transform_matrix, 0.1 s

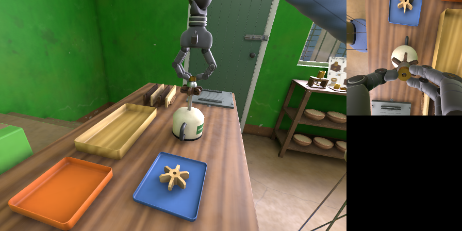R 747 -80 242, -1 1 -100, 99 13 -1, 20, tips 0 -25 158, 15 20 160, -15 17 160. Camera 584 529 394, 32 -84 -45, -92 -38 5
matrix: -0.134 0.991 -0.008 0.747 0.991 0.134 0.009 -0.080 0.010 -0.007 -1.000 0.242; gripper: 0.020; thumb: 0.000 -0.025 0.158; index: 0.015 0.020 0.160; middle: -0.015 0.017 0.160

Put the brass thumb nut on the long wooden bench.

matrix: -0.529 0.848 -0.004 0.746 0.848 0.529 0.012 -0.080 0.012 0.003 -1.000 0.242; gripper: 0.005; thumb: 0.000 -0.020 0.157; index: 0.015 0.016 0.158; middle: -0.015 0.014 0.159
